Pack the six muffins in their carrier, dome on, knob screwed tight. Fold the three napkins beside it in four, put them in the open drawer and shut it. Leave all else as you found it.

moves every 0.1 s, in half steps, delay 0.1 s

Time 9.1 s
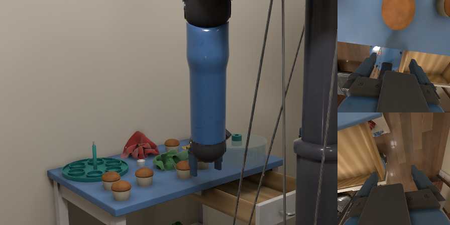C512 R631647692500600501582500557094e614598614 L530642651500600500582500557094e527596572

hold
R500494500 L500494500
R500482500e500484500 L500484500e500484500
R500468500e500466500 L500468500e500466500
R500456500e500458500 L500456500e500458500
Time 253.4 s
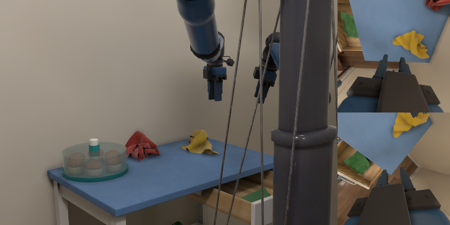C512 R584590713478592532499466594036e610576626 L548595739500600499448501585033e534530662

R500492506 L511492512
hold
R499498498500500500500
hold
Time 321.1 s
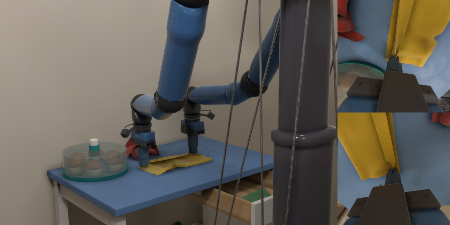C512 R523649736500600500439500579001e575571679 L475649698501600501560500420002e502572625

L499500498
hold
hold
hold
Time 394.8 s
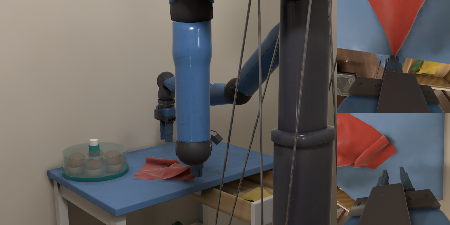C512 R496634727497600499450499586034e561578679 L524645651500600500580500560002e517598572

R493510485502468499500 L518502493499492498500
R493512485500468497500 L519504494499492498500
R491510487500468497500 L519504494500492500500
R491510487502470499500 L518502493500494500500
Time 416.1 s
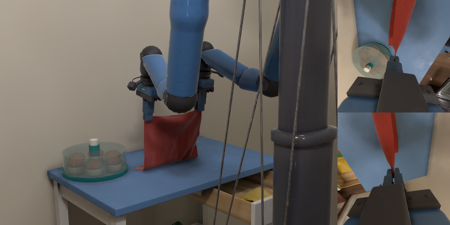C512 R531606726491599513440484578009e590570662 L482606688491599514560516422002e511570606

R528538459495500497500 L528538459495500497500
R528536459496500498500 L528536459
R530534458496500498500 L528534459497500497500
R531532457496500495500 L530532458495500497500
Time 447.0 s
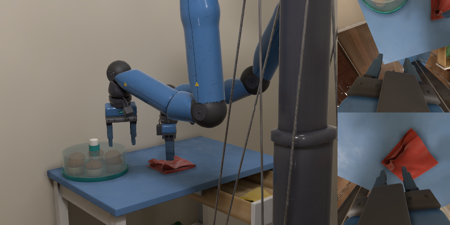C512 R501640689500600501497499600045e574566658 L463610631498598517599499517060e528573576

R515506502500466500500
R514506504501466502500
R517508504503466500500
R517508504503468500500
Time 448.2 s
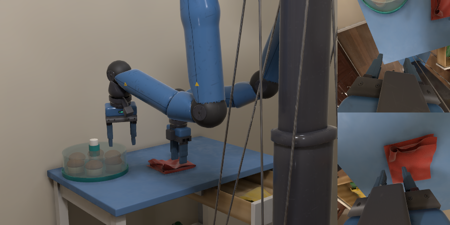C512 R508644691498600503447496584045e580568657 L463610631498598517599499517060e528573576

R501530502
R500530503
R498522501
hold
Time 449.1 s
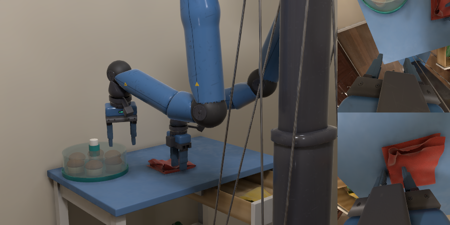C512 R508650692498600503447496585045e578568658 L463610631498598517599499517060e528573576

R500508500
R500508500
R500506500
R502506499500498500500
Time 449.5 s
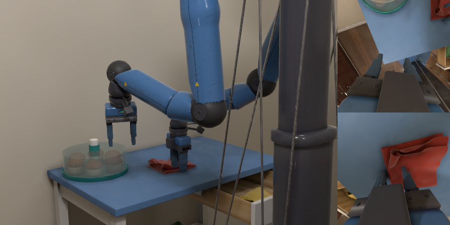C512 R508652692498600503447496585045e577567658 L463610631498598517599499517060e528573576

hold
hold
hold
R500506500499500498497
hold
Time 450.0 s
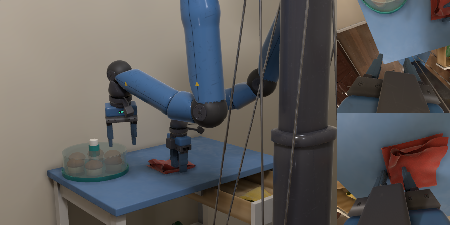C512 R508652692498600503446496584045e577567658 L463610631498598517599500517060e528573576

hold
R502506499
hold
R502506499499500498497
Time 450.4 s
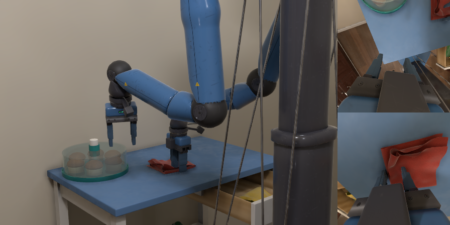C512 R508652692498600504446496584042e577567658 L463610631498598517599499517060e528573576

hold
R503506497499500498497
hold
R503506497499500498497
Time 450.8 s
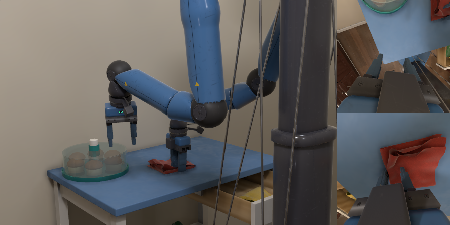C512 R508652692498600504446496584037e577567658 L463610631498598517599499517060e528573576

hold
R505506496499500498497
hold
R503506497499500498497
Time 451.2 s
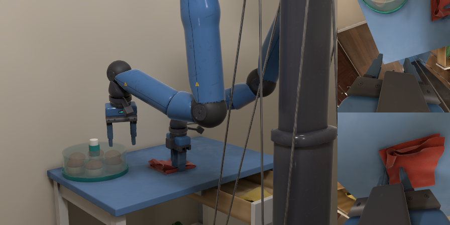C512 R508652692498600504446495584032e577567658 L463610631498598517599499517060e528573576

hold
R503506497499500498497
hold
R503506497497500500497
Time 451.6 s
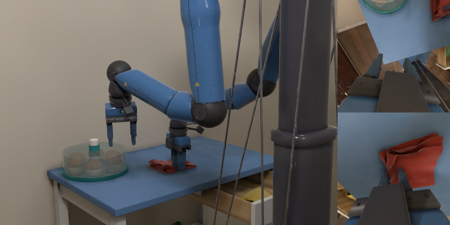C512 R508652692498600504447495584027e577567658 L463610631498598517599499517060e528573576

hold
R504506499499500498497
hold
R505506496499500498497
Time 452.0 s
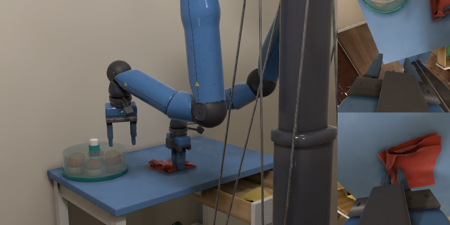C512 R508652692497600504447495584022e577567658 L463610631498598517599499517060e528573576

hold
R503506497499498498497
hold
R504506499499500498497
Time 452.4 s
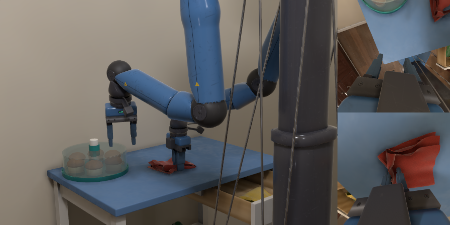C512 R508652692497600504446496584017e577567658 L463610631498598517599499517060e528573576

hold
R503506497499500498497
hold
R503506497499500498497
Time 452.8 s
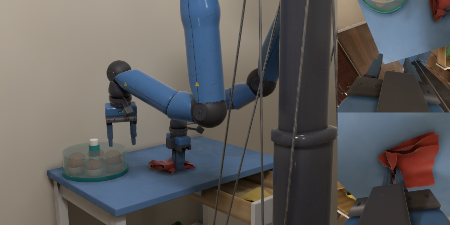C512 R508652692497600503446496584013e577567658 L463610631498598517599499517060e528573576

hold
R504508499499500498497
hold
hold
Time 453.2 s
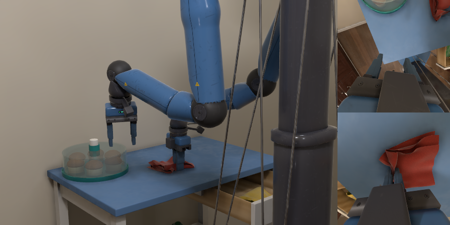C512 R508652692498600503446496584008e577567658 L463610631498598517599499517060e528573576

hold
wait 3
R501478502502500499500
R501450504502498499500
R498436507501498502497
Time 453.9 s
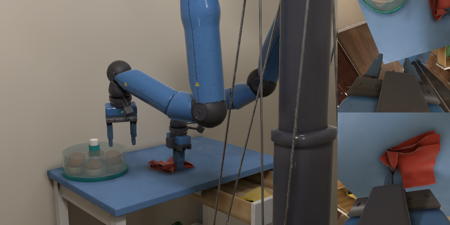C512 R508650692498600503446496584006e578568658 L463610631498598517599499517060e528573576

R501436504
R500444503500498500500
R500458503
R498478501
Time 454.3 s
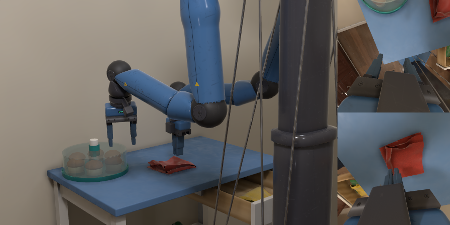C512 R508635693497600504445495583000e581569657 L463610631498598517599499517060e528573576

R500494500500500500500
hold
hold
R500508500500500500540
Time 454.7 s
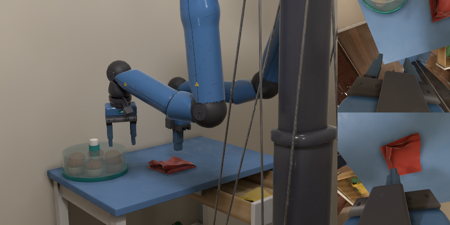C512 R508633693497600504445495583000e581569657 L463610631498598517599499517060e528573576

R499518498500500500540
R499526498500498500540
R499530498500498500540
R499532498500498500540
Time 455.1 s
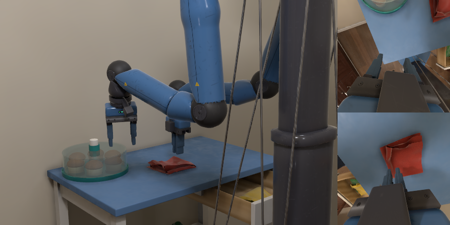C512 R507638693497600504444495583026e580568657 L463610631498598517599499517060e528573576

R497532497500498500529
R499530498
R500526497
R500520497
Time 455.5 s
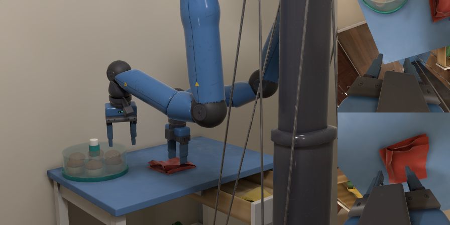C512 R507645693497600504443495582062e579568657 L463610631498598517599499517060e528573576

R499514498
hold
hold
hold
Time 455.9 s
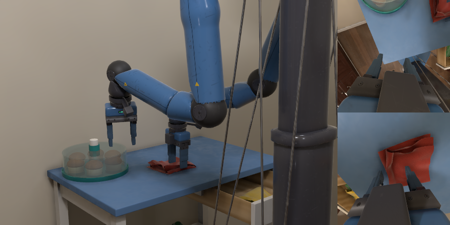C512 R507648692497600504443495582062e578568658 L463610631498598517599499517060e528573576

hold
R500508500
R500514500
R500516500
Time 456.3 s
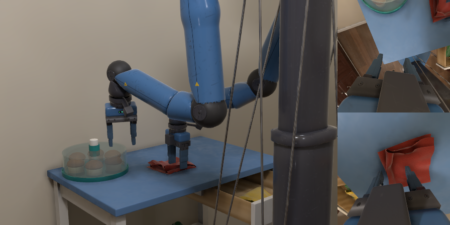C512 R507649692497600504443495582062e578567658 L463610631498598517599499517060e528573576

R500514500
R500512500
R500508500
hold
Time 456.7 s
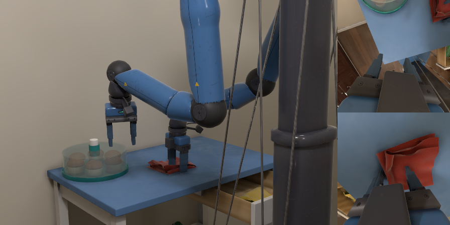C512 R507652692497600504443495582062e577567658 L463610631498598517599499517060e528573576

R502504499
hold
hold
R501504502500500500497
hold
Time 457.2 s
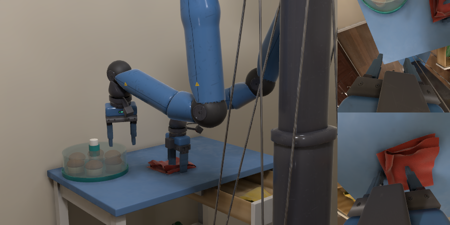C512 R507652692497600503443496582062e577567659 L463610631498598517599499517060e528573576

hold
hold
hold
R500504500502500499497
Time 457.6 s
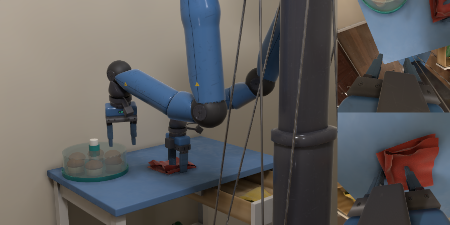C512 R507652692497600503443496582059e577567659 L463610631498598517599499517060e528573576

hold
R500504500500500500497
hold
R501502502501500502497
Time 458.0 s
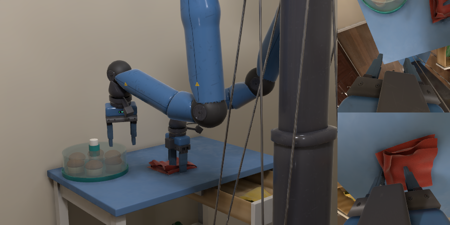C512 R507652692498600503443496582054e576567659 L463610631498598517599499517060e528573576

hold
R502504499500500500497
hold
R501502502502500499497
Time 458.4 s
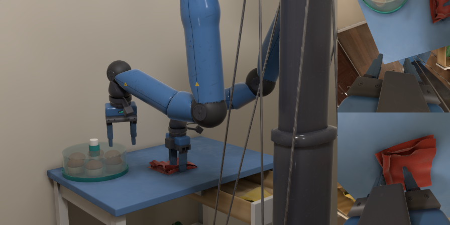C512 R507652692497600503443496582048e577567658 L463610631498598517599500517060e528573576

hold
R500504500500500500497
hold
R502504499500500500497
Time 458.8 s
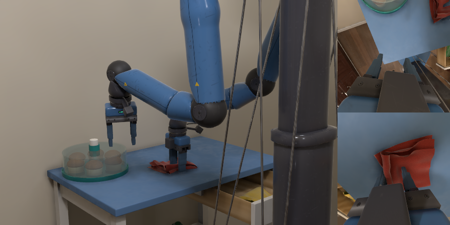C512 R507652692497600504443495582043e577567658 L463610631498598517599499517060e528573576

hold
R502502499499500498497
hold
R500504500500500500497
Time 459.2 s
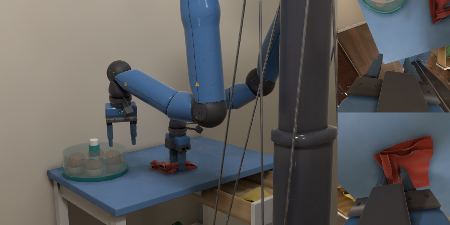C512 R507652692497600504443496582037e576567658 L463610631498598517599499517060e528573576

hold
R503502497500500500497
hold
R502504499499500498497
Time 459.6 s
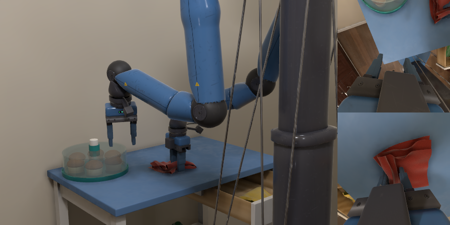C512 R507652692497600504443495582032e577567658 L463610631498598517599499517060e528573576

hold
R502504499499500498497
hold
R503504497499500498497
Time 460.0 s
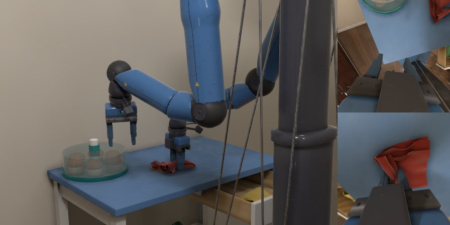C512 R507652692497600504443495582026e576567659 L463610631498598517599499517060e528573576

hold
R503504497500500500497
hold
R504504499499500498497
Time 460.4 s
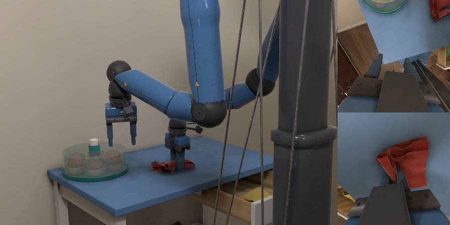C512 R507652692497600504443495582021e577567658 L463610631498598517599499517060e528573576

hold
R502504499499500498497
hold
R503504497499500498497
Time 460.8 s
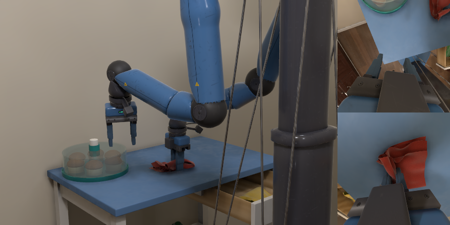C512 R507652693497600504443495582016e576567659 L463610631498598517599499517060e528573576

hold
R502504499500500500497
hold
R502504499500500500497
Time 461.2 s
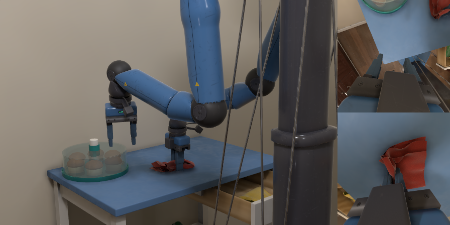C512 R507652692497600504443495582012e577567658 L463610631498598517599499517060e528573576

hold
R503504500
hold
R502504499499500498500
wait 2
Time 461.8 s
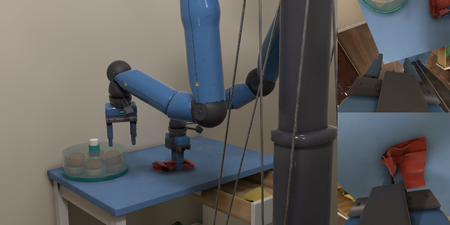C512 R507652692497600504443495582010e576567658 L463610631498598517599499517060e528573576

hold
R503502500500500500497
R503500500500500500506
hold
R500500500
